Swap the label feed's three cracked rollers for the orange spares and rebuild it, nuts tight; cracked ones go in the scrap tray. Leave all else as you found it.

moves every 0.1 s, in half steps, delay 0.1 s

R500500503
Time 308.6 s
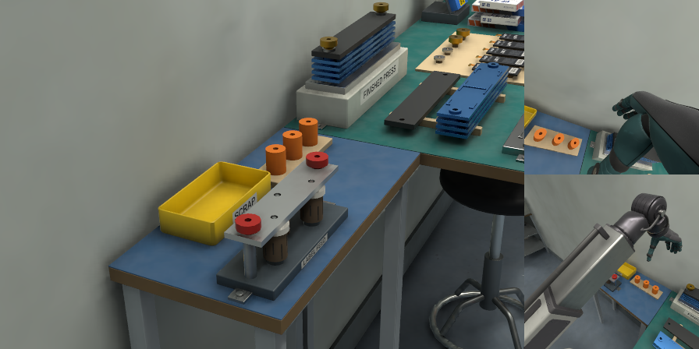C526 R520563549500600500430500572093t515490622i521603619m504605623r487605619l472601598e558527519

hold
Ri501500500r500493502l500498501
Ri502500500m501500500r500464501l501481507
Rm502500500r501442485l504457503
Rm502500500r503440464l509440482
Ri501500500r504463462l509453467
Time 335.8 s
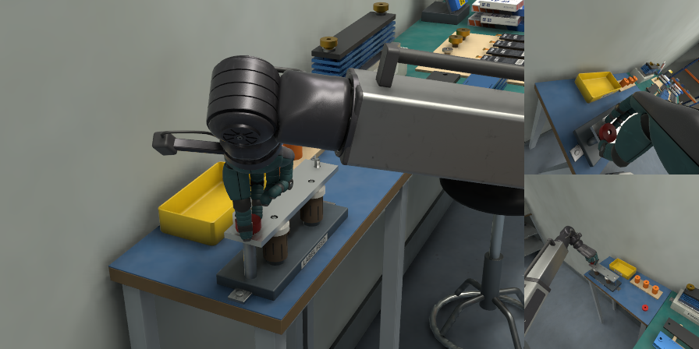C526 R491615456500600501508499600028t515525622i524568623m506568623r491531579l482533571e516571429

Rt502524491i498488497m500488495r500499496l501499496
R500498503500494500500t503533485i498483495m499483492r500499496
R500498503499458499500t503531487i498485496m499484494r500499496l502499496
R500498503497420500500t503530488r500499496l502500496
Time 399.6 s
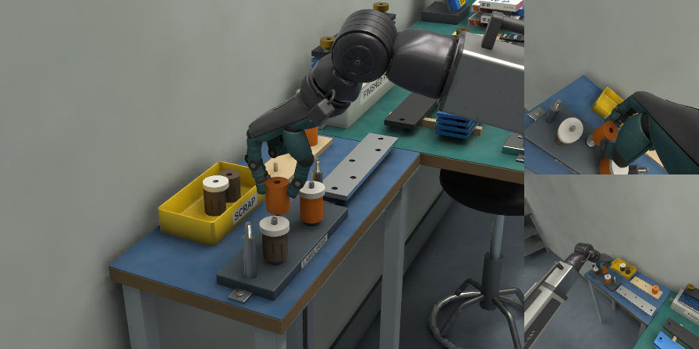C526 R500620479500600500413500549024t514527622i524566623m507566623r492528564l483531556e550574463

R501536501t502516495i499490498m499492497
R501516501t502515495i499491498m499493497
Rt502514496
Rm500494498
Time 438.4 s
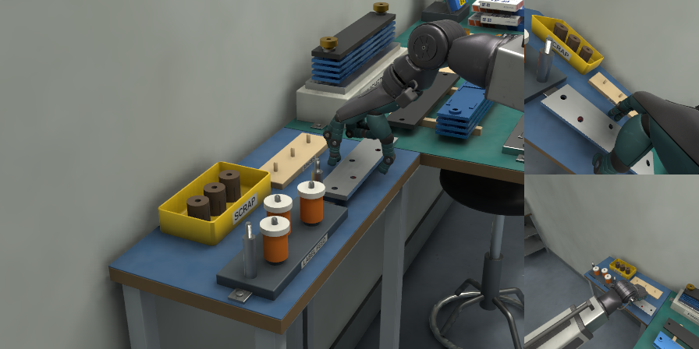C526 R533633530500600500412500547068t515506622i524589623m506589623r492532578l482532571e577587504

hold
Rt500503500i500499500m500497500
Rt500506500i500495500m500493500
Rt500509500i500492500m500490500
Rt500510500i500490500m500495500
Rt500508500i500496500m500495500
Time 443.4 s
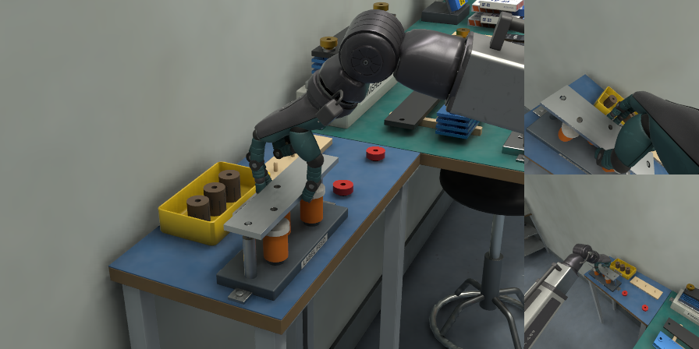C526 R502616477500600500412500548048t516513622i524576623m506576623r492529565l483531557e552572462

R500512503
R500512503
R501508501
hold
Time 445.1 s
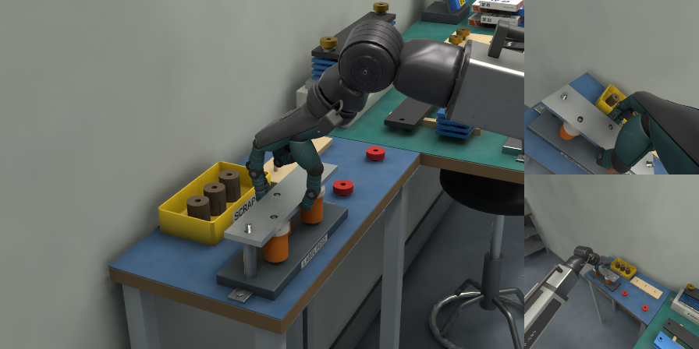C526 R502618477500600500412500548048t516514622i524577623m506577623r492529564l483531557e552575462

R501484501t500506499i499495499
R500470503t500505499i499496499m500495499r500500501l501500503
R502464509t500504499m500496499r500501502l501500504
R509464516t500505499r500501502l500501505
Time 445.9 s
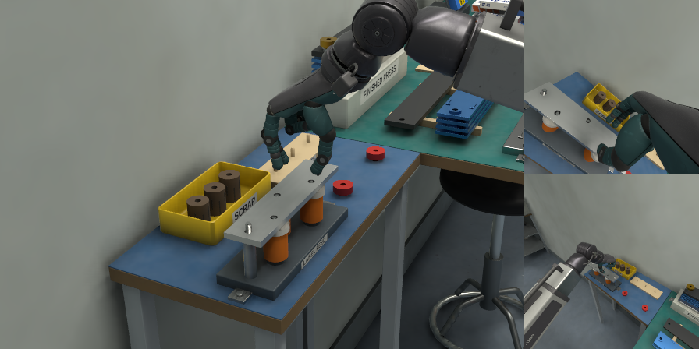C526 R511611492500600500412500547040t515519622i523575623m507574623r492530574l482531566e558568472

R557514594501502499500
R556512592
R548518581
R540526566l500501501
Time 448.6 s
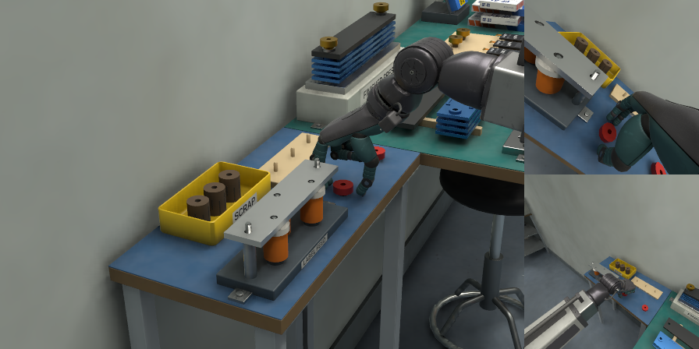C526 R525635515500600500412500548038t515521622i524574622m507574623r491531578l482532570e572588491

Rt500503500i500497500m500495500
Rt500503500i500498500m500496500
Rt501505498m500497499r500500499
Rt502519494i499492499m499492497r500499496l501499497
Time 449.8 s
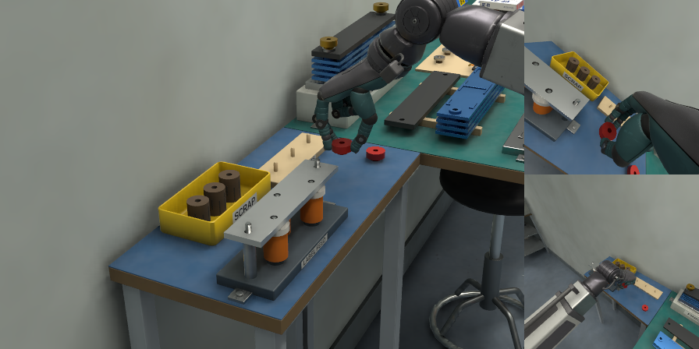C526 R524612512500600500412500548022t515530621i524567623m506566622r491529570l484530560e570570490

R461476435t503526489i497484496m499487495r500499496l500500498
R454486421t504523491i497486496m500489496r500500496l500500498
R450490414499500501500t504520493i498489497m501491497
R448490412t503517494i499490498m501492497r500500497
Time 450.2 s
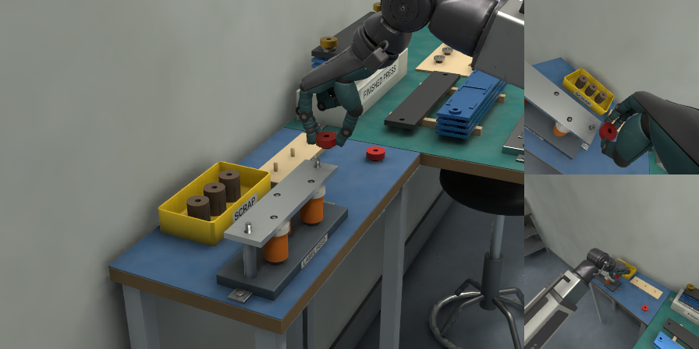C526 R516609498500600501412500548022t514529621i523567623m505566622r492528566l483531557e562566476

R448490412t502516495m500493497r500500497
R448490412t502515495
R450490414i498490498m500493498r500501498
R450490414i498491498m500494498
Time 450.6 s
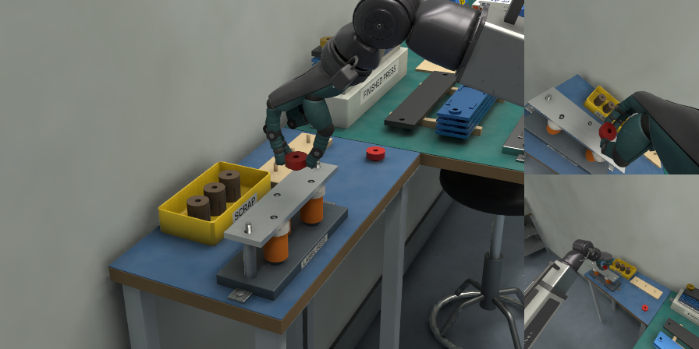C526 R504606477500600501413500549023t514529621i524567623m506566622r492528565l483531556e552564460

R450492414t502516495i498490498m500493498
R455498422
R463506437
R475516460
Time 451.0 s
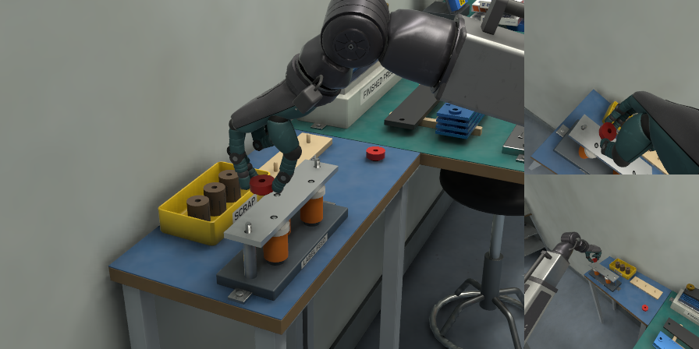C526 R493606457500600501413500549023t514529621i523568623m506566622r492529564l483531556e542564445

R488522481
R496518496t502515496i499491498m500494498
R500512503
Rt502514496
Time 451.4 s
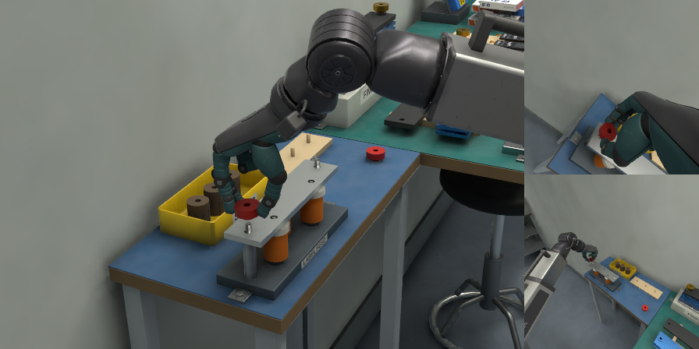C526 R491609455500600500413500548023t514529621i524567623m506566622r492529564l483531556e541567443

Rt502513496i499492498
R501500501t502512496m500495498
hold
R500500503t502514495i498491498m500494498
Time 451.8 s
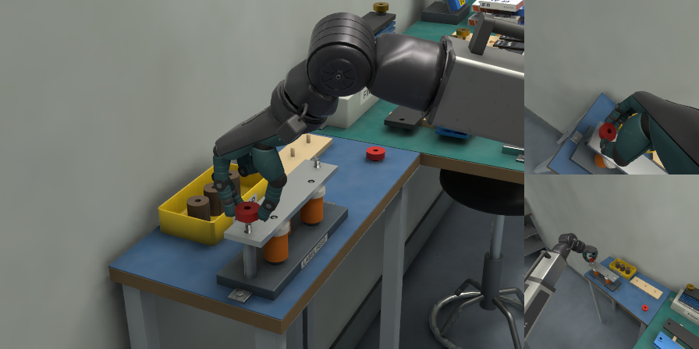C526 R491610455500600500413500548023t514529622i524567623m506566622r492529564l483531556e541567443

Rt502517494i498490498m500493497
Rt502519493i498489497m500492497
Rt503521493i498487497m500490497
hold
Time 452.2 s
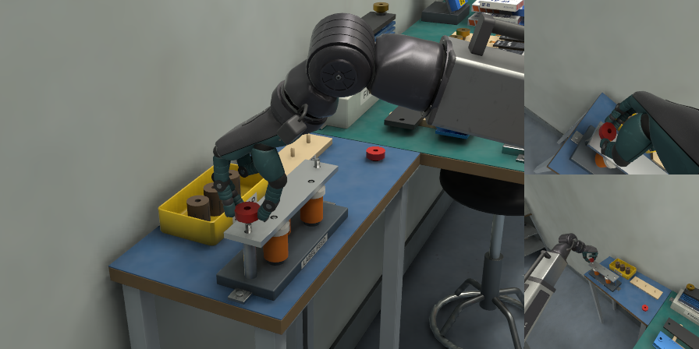C526 R491610455500600500413500548023t514529621i524567623m506566622r492529564l483531556e541567443

R501502504t503522492i498486497
R500506506t503520493i498487497
R498508507t502518494i498488497m500492497
R500510508t502515495i499490498m500493497
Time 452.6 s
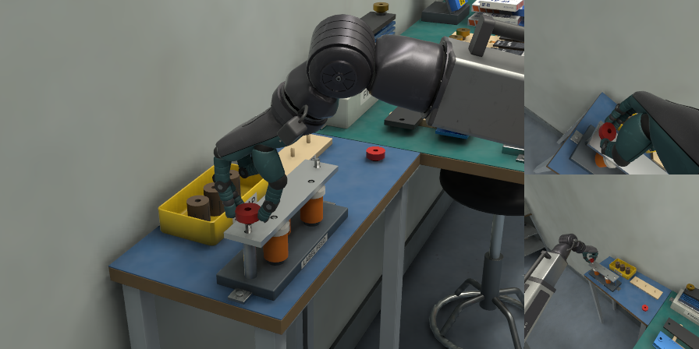C526 R491611455500600500413500548022t514529621i524567623m506566623r492529564l483531556e541568444

R500510506t502513496i499491498m500494498
R500506503t502512496i499492498m500495498
R500504500t502512497
Rt502512497
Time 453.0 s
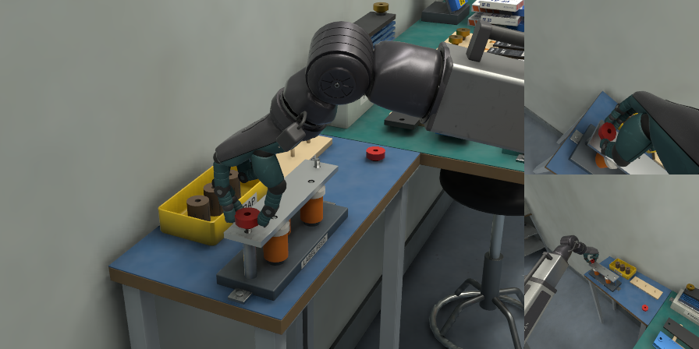C526 R491613456500600500413500548023t514528622i524567623m506566623r492529564l483531556e541570444

Rt502515496i498491498m500494498
Rt503517495i498490498m500493498
Rt502513496i499493498m500495498
R501502501t501504499i500497499m500498499r500500499
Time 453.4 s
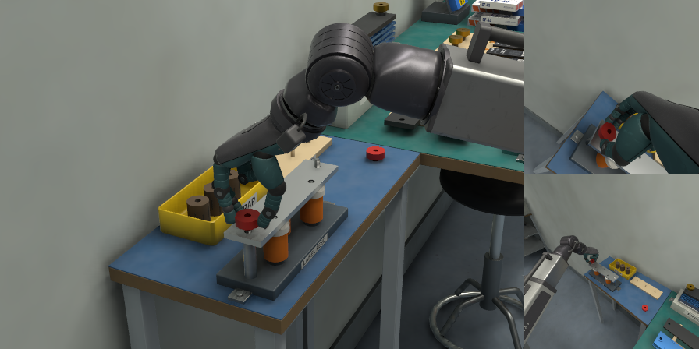C526 R491613456500600500413500548023t514529622i524567623m506566623r492529564l483531556e541570444

R501504501t500499500i501500500m500500499r499500500
R500504503t500499500m500501500r499500500
Rt500499500i499500500r500500499
R490500506t500499500i499501500m500501500r500500499
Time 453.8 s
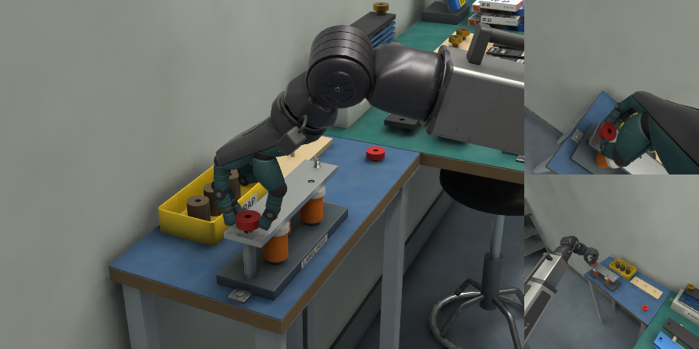C526 R491614456500600500413500548026t514527622i525568623m506568622r492529565l483531556e541570444

R480500510t500497500i499503500m500503500
R469500501t501494499i500507500m500507500r500500503l500500503
R461502492t503496499i500508500m500508500l500500508
R457502500t505501499i500505500r500502508l500500506
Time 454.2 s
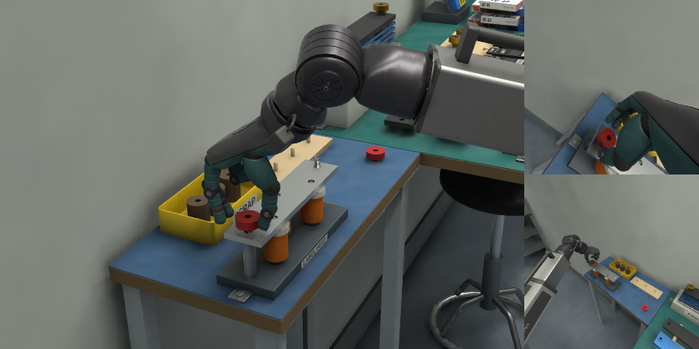C526 R486613455500600500412500548045t512513622i524573623m506573622r492528567l483531558e535570444

R461502519t503504498r500502507l500501509
R475500535t500505498r500501505
R495500545t497505499r499501503l500501505
R516500542t493504500r499501503l499501504
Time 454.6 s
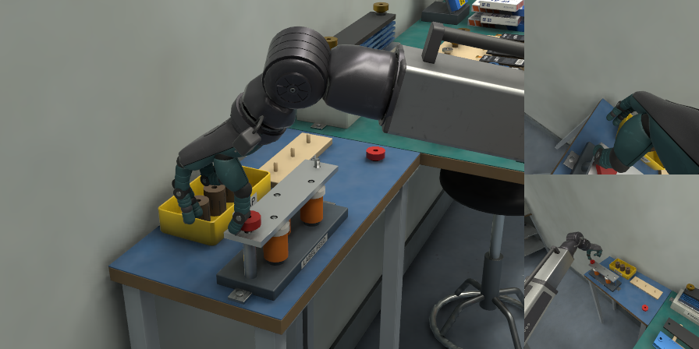C526 R479614459500600500413500549044t523517621i524577623m506577622r492530575l483531567e530570448

R534500532t490500500l500501502
R543502510t489494501l500501502
R542502487t492491502
R526502469t496489502
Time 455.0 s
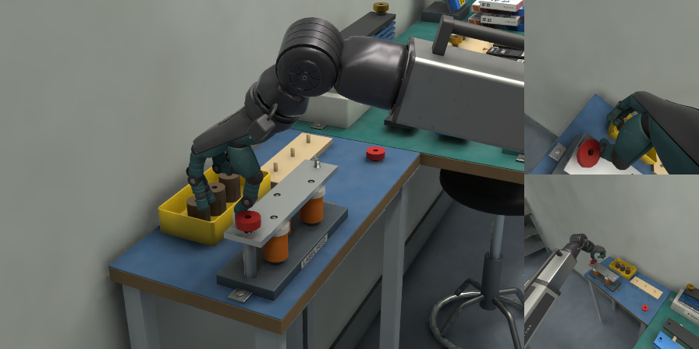C526 R486614463500600500413500549036t513526620i524577623m506577622r491531578l482532569e537570450

R507502459t499490502
R485500465t503494501
R469500477t505498501
R460500498t506501500
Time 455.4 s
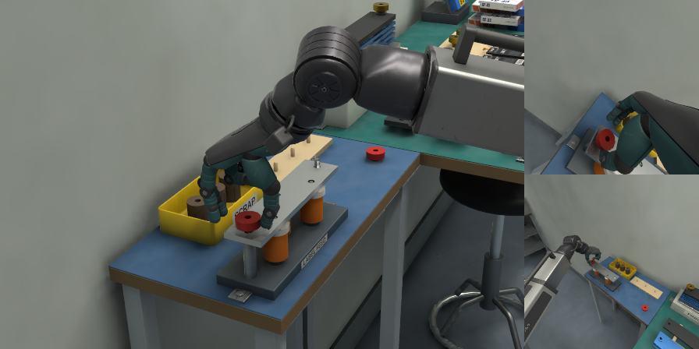C526 R486614456500600500412500548050t508512622i524577623m506577622r491531578l482532570e535570444

R459500518t506505500
R472500538t503508499
R492500548t499509499
R516500545t494509498
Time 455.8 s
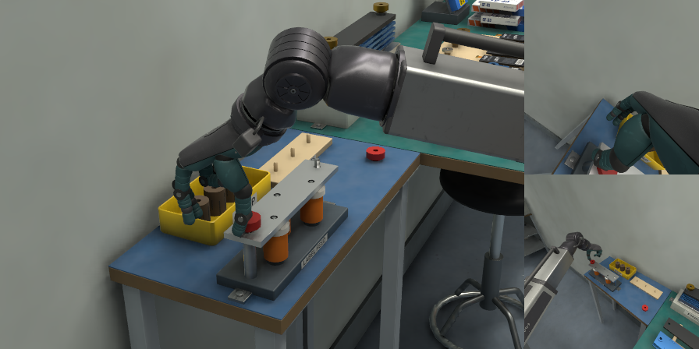C526 R479614459500600500413500549048t524513623i524577623m506577622r491531578l482532570e529570448

R535502533t490504499
R545504511t487497500
R542504487t490491501
R526502469t494489502
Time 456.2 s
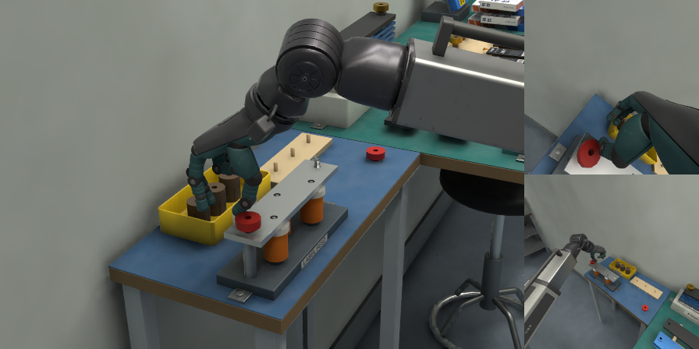C526 R486614463500600500413500549034t513528620i524577623m506577622r491531578l482532570e537570450

R506500462t498488502
R485500465t503491502
R467500475t507495501
R459500496t510500501
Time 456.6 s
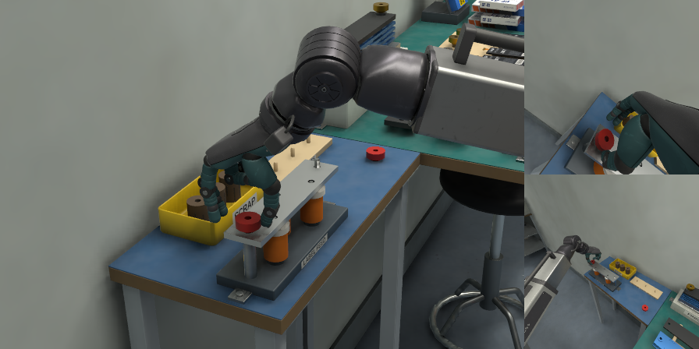C526 R486614456500600500412500548050t506512622i524577623m506577622r491531578l482532570e535570444

R459502518t509505500
R474502537t504508499
R493500546t500509499
R516500545t495509499
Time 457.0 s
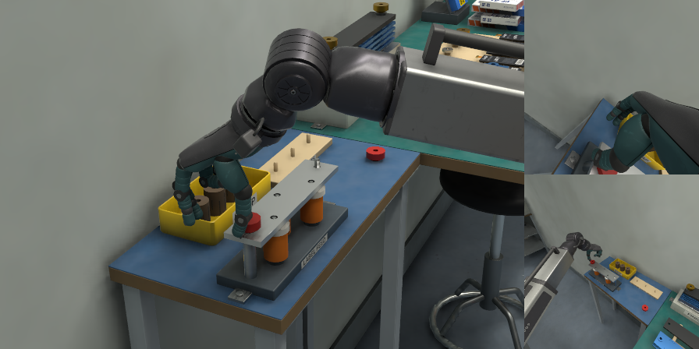C526 R479614459500600500413500549049t524513622i524577623m506577622r491531578l482532570e530570448

R533502535t491505499
R543504512t488497500
R543504488t488490501
R527502470t492486502
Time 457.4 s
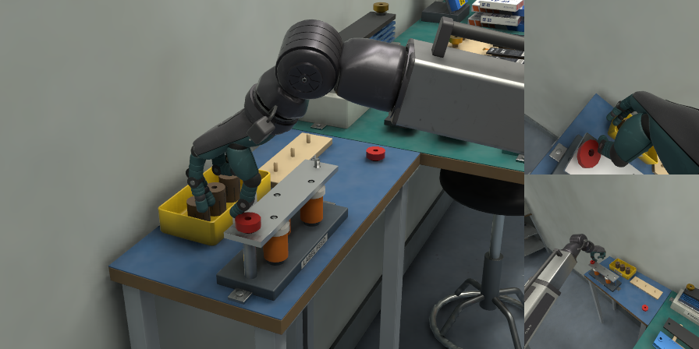C526 R486614463500600500413500549031t515530619i524577623m506577622r491531578l482532570e537571450

R507502459t497485502
R484500464t502489502
R467500475t506494502
R460500498t509499501
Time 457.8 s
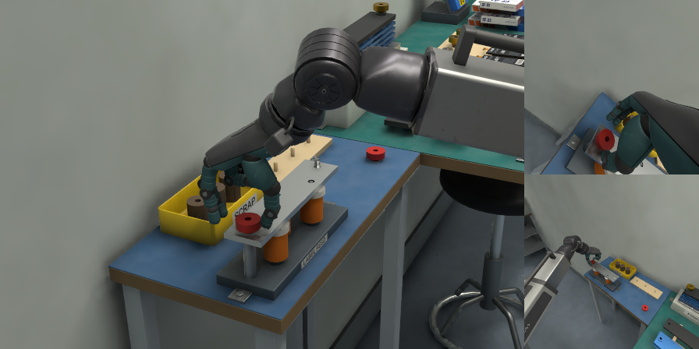C526 R486614456500600500412500548050t506511622i524577623m506577622r491531578l482532570e535571444

R461502519t509504500
R474502537t504508499
R490500546t499509498
R499500535t494509498
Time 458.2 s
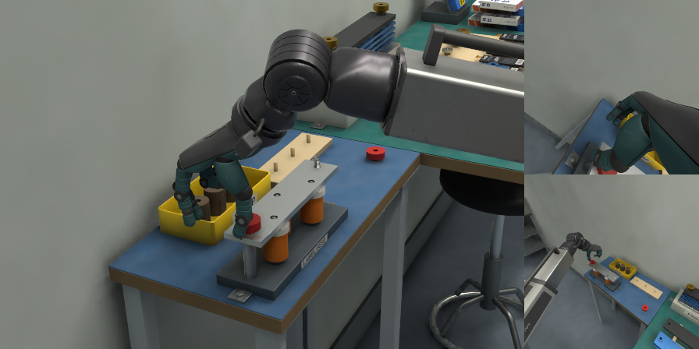C526 R479614459500600500413500549050t524512622i524577623m506577622r491531578l482532570e529570448

Rt490505499
Rt489501500
Rt491498501
Rt492497501
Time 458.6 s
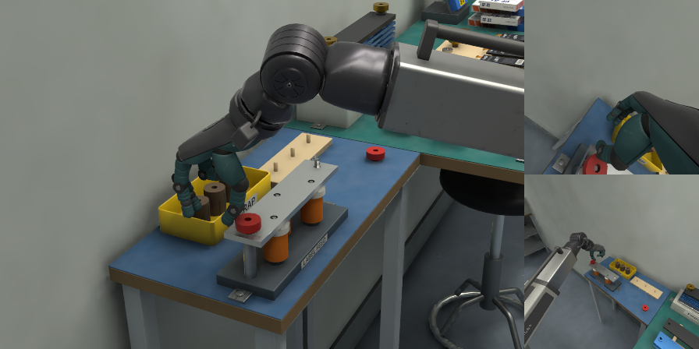C526 R479614462500600500413500549039t517523621i524577623m506577622r491531578l482532570e530570449

Rt494495501
R505502506
R519502515t497494500
R534502520t498493501
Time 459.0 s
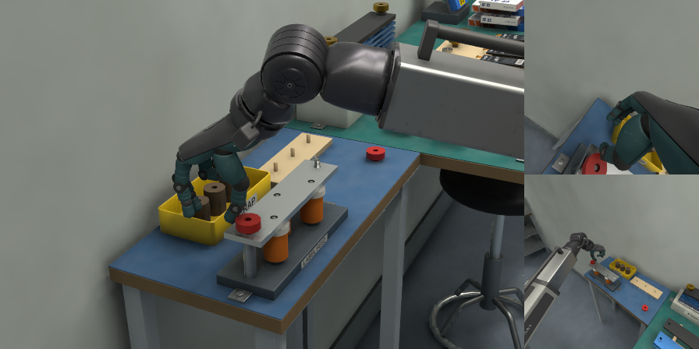C526 R481614463500600500413500549038t512524621i524577623m506577622r491531578l482532570e531570450

R542502505t499491501
R539502484t501491501
R523500469t503497500
R502500463t505500500
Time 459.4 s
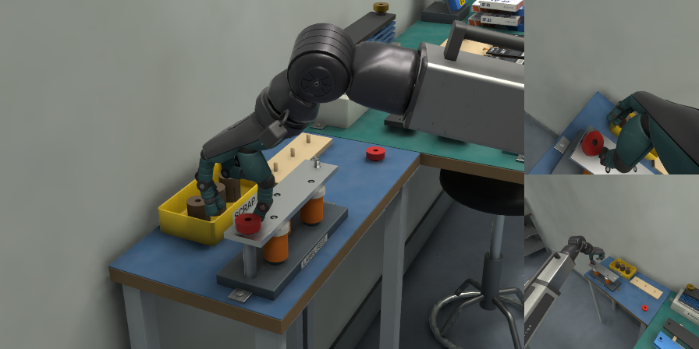C526 R488615461500600500412500548046t511515622i524577623m506577622r491531578l482532570e539571447

R481500469t504503500
R466500480t504504500
R459500502t504506500
R462500523t503507499
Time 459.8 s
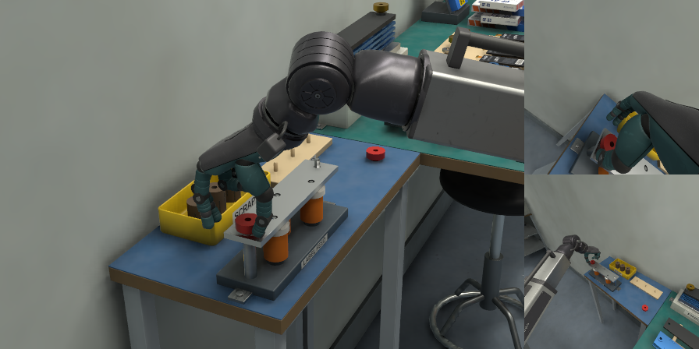C526 R484615455500600500412500548049t515513623i524577623m506577622r491531578l482532570e533571444

R476500540t500508499
R494500548t497508499
R517500543t493506499
R536500532t491500500
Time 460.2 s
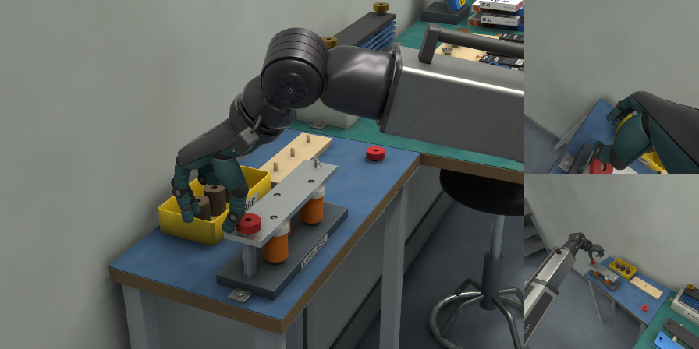C526 R480615462500600500413500549038t522524621i524577623m506577622r491531578l482532570e531571450

R546502510t491495501
R542502487t494492501
R525500467t497492501
R509500459t500493501
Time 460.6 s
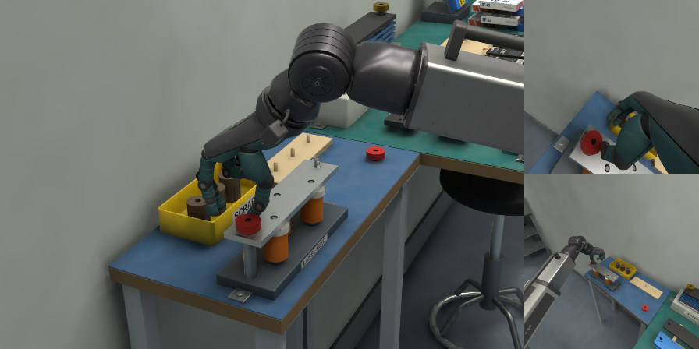C526 R488615462500600500413500549040t511522621i524577623m506577622r491531578l482532570e539571448

R509498471t503495501
R512498487t505498500
R509498498t504501500
hold
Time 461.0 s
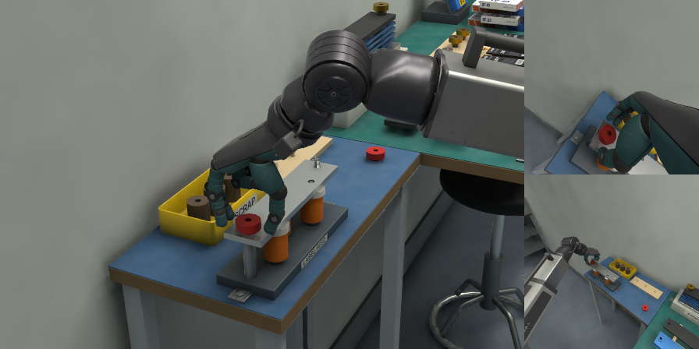C526 R491615456500600500412500548046t513516622i524577623m506577622r491531578l482532570e541571444

hold
hold
Rt500502500i500498500m500499500
Rt500505500i500495500m500495500
Rt500508500i500492500m500492500
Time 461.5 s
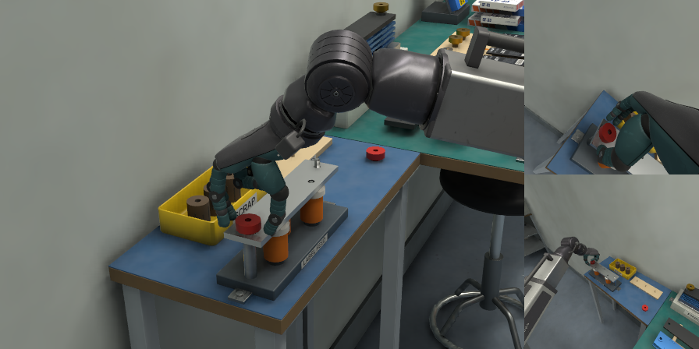C526 R491615456500600500413500548041t515519622i524575623m506575622r491531578l482532570e541571444

Rt500510500i500496500
Rt500504500i500496500
Rt500501500i500496500m500496500
Rt501514495i499493499m500494498r500499498l501500500
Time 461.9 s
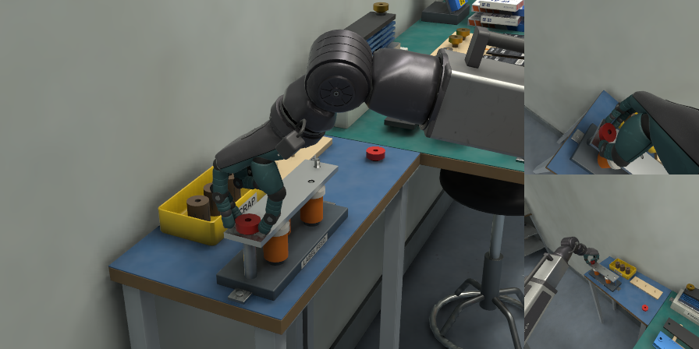C526 R491615456500600500413500548028t515525622i524568623m506568622r491531578l482532570e541571444

Rt504532486i498485496m499485494r500499496l501499497
R500500503500510500500t504534484i498484495m499485493l502499496
R500500503500544500500i498484495r500499496l502499496
R500500503499578499500t506534483i498483495m500485493r500499496l502500496
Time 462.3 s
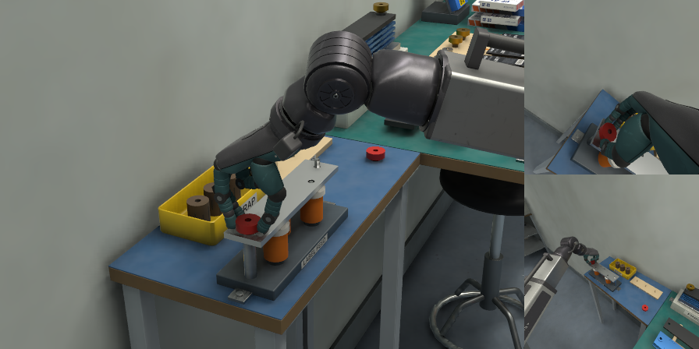C526 R491615456500600500421500561022t514529621i524566622m506565621r491530575l483531566e539571441

R499500501500592500500t505532485i498484495m500486494r500499496l501499496
R497500503500596500500t505528487i498486496m499488495r500499496l501499496
R498500504500596500500t504524490i498488497m499490496r500499496l500500496
R498500504501586499500t505521492i498491498m499492497r500499496
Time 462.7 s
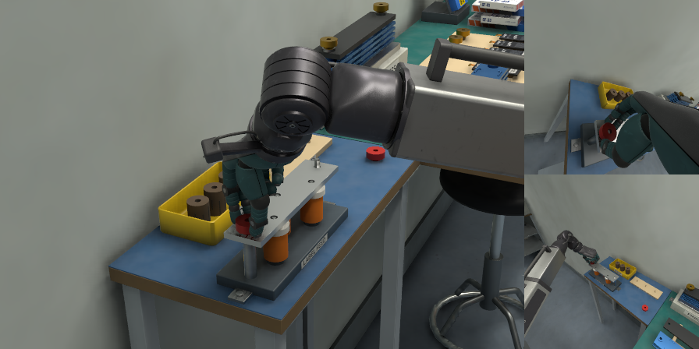C526 R491615456499600499480501598022t513528621i524566622m506566621r491529571l484530560e525571431

R500500503501550499500t505519493i498492498m500493497r500499496
R500498503501518499500t506517494i498493498m500494498r500500496l500501498
Rt507515495i499494499r500500496
Rt508516495
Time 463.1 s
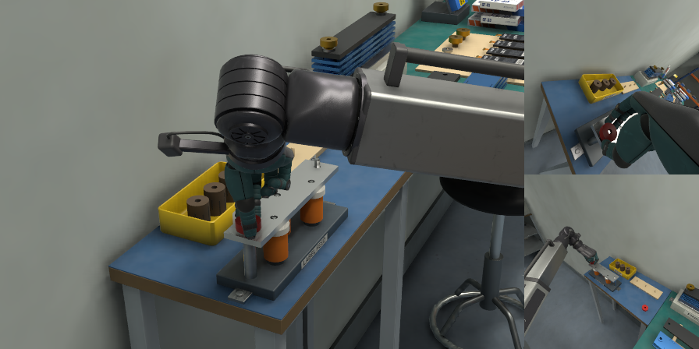C526 R491615455500600500502500600023t512528621i524566622m506567622r491529566l483531557e518570429

Rt508521492i498490497m500490496r500500497
Rt508523491
Rt508526491i498487497m499487496r500500497
Rt509529488i498485496m499485495
R500500503500508500500t510533485i497483495m499484493
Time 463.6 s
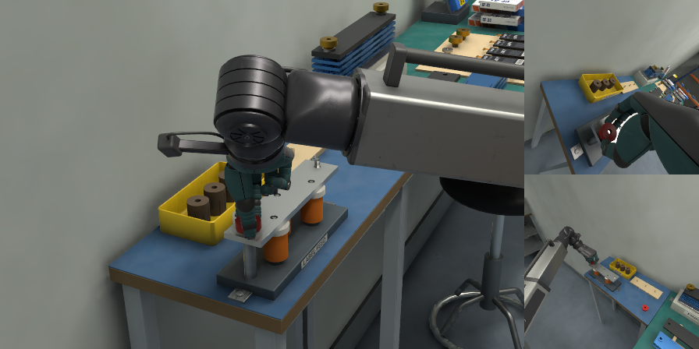C526 R491615455500600500502500600022t512528621i524565622m506566622r492528564l483531556e518570429

R500500503499532499500t509530487i497485496m499486494
R498500504497550500500t509526490i498487497m500488495
R500500503500536500500t509523492i499489498m500490497
Rt510520493i499491498m500492497
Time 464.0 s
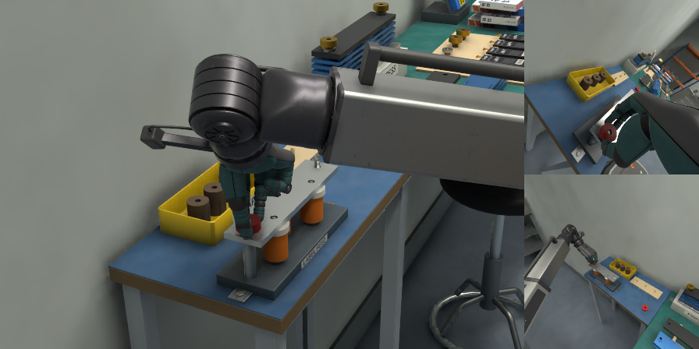C526 R491615456500600500527500596022t511528621i524565623m506566622r492528564l483531556e511570429

Rt511515496i498494499m499494498
Rt510511497i498496499m500495498
Rt508508498i498497499m500497499
Rt506507498i499498499m500498499r500501499l501500502
Rt507509498i499496499m500496499r500501500l501500503
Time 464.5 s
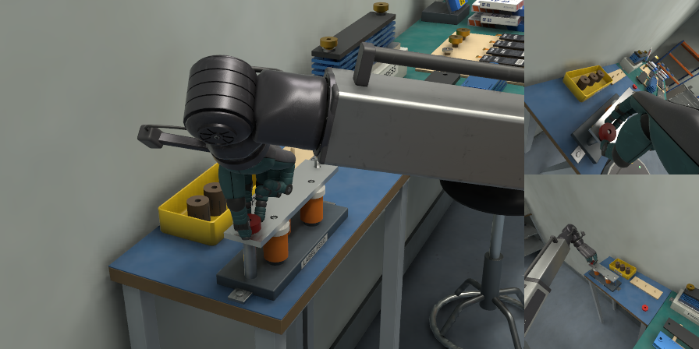C526 R491615455500600500528500596025t513527622i524567623m506567622r492529565l483531557e511570429

Rt507514497i499493499m500494498
Rt505512497i499494499l500500501
Rt498503499i500499500m500499500r500500499l500500499
Rt496499500i500501500m500501500
Rt497499500i500502500m500501500
R500500503499492501500t498499500m500501500
